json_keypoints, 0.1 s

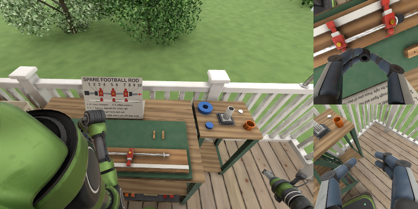R 500 -330 185, 68 -22 -70, -31 -95 0, 42, tips 0 -30 145, 12 29 147, -12 29 146. L 272 563 119, -17 10 -98, 1 99 10, 18, tips 0 17 145, 12 -15 146, -12 -20 147. Base. Head 29 47. Camera 101 38 837, 60 33 -73, 48 -88 0
{"right": {"points": [418.7, -303.3, 269.4, 509.2, -300.3, 184.9, 490.2, -359.4, 185.2], "thumb": [0.0, -30.1, 145.2], "index": [11.5, 28.9, 146.6], "middle": [-11.5, 29.1, 146.2]}, "left": {"points": [292.8, 551.5, 236.8, 272.1, 582.3, 121.2, 271.8, 544.7, 117.4], "thumb": [0.0, 17.2, 145.1], "index": [11.5, -15.5, 146.0], "middle": [-11.5, -20.0, 146.6]}, "base": [0.0, 0.0, 0.000], "head": [0.498, 0.819]}

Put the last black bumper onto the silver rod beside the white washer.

{"right": {"points": [418.7, -303.3, 269.5, 509.4, -299.9, 184.9, 490.3, -359.5, 185.2], "thumb": [0.0, -30.2, 145.1], "index": [11.5, 28.6, 146.4], "middle": [-11.5, 29.2, 146.1]}, "left": {"points": [342.1, 498.4, 229.1, 299.5, 513.5, 117.3, 295.9, 491.0, 118.0], "thumb": [0.0, 5.8, 141.1], "index": [11.5, -7.3, 143.3], "middle": [-11.5, -8.2, 142.8]}, "base": [0.0, 0.1, 0.000]}
